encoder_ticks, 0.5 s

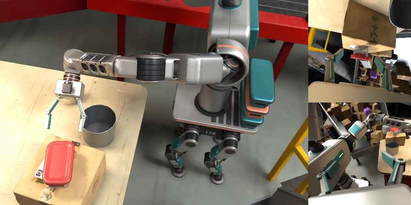R joints 68 21 -17 113 -90 106 -48, 389 -55 1213, -40 88 -25, 92 39 -11, 144. L joints 127 37 -142 75 -152 122 -102, 643 633 1010, -6 87 -49, -100 -5 4, 112. Torso joints 216. Camera 270 1366 2142, 4 -63 -77, -98 -16 8
2821,2289,1852,3329,1024,3257,1497,144,3497,2467,429,2907,323,3432,889,112,216

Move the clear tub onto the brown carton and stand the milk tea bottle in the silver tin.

2823,2289,1852,3330,1024,3257,1499,144,3564,2518,517,3098,352,3366,824,108,216
